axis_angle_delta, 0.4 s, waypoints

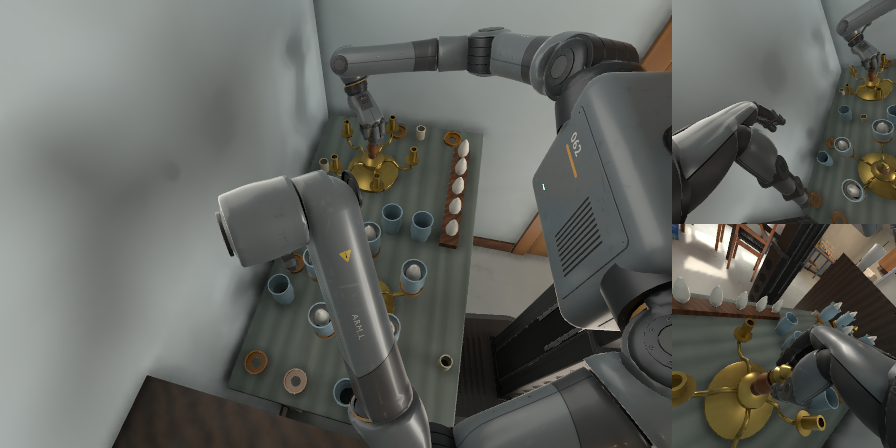R 426 -486 180, 0 -1 -100, -52 85 -1, 25, tips 17 25 123, 25 66 125, 6 67 125, -13 40 66. L 559 48 524, 0 -1 -100, -62 78 -1, 96, tips 17 13 122, 29 -106 123, 6 -107 125, -13 -40 67. Base. Camera 394 319 1018, 12 -51 -86, -99 -9 -8

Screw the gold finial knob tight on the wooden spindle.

right position: -0.1 0.0 0.1; rotation: 0.00 -0.01 -1.00 19.6; gripper: 0.6; thumb: 0.1 0.9 -0.1; index: -0.1 -0.8 -0.1; middle: 0.0 -0.6 0.0; ring: 0.0 0.0 -0.1
left position: 0.0 0.0 0.0; rotation: 0.12 -0.48 -0.87 0.6; thumb: 0.0 0.0 0.0; ring: 0.0 0.0 0.0
base: 0.0 0.0 0.0
